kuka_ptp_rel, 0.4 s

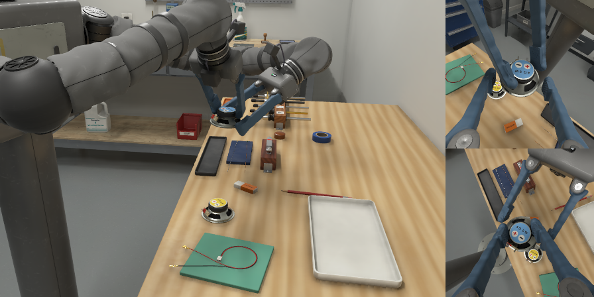R joints 88 8 -76 89 -107 85 -37, 475 187 234, -6 55 -84, 100 5 -5, 43. L joints 67 43 -56 76 -103 138 -137, 483 195 203, -53 -66 -53, -79 62 3, 90. Camera 863 -628 516, -40 83 -39, 90 44 1

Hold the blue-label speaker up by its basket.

R: GRIP(33.4)
L: PTP_REL {A1 -0.32, A2 0.06, A3 0.36, A4 0.69, A5 0.23, A6 -0.46, A7 0.81}
